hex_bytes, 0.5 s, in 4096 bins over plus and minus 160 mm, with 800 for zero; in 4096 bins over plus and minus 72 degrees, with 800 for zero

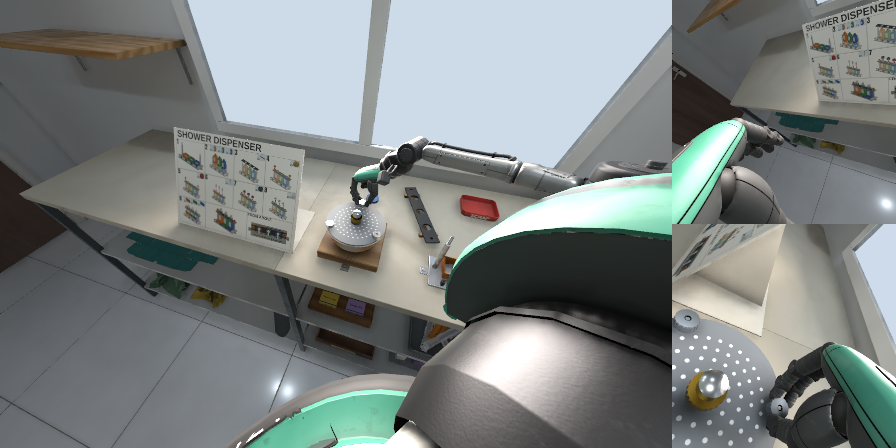R 89 447 523, 0 100 0, -81 0 59, 12, tips 16 33 124, 24 60 126, 6 61 126, -10 43 56, -22 42 51. L -361 166 127, 0 100 0, 53 0 -85, 96, tips 15 12 123, 21 -106 124, 4 -106 125, -13 -107 122, -28 -104 102. Base. Head -32 45. Camera 556, 1 72 69, 100 -2 0

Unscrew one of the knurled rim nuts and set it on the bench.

7EE7F87FF8137F8230FFE800800800800800800800800800800800800800800800800800800800800800000800800800800800800800800800800800800800800800800800800800800
